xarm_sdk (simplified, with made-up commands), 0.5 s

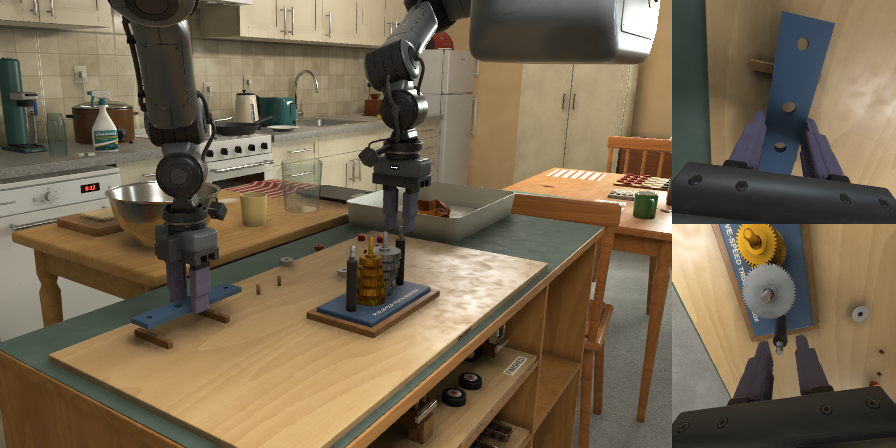R 288 -87 148, 0 0 -100, 100 -4 0, 28. L 480 255 60, 0 0 -100, -100 1 0, 39. Base. Camera -235 882 425, 55 -80 -25, -82 -57 1
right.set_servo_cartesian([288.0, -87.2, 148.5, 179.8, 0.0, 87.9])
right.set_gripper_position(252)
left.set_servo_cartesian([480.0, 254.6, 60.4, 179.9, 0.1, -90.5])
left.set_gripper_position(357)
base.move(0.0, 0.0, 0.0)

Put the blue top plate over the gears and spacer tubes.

right.set_servo_cartesian([349.8, -120.6, 162.5, 179.8, 0.0, 70.5])
right.set_gripper_position(361)
left.set_servo_cartesian([434.9, 179.9, 99.0, 179.8, 0.1, -90.5])
left.set_gripper_position(245)
base.move(0.1, 0.0, 0.0)
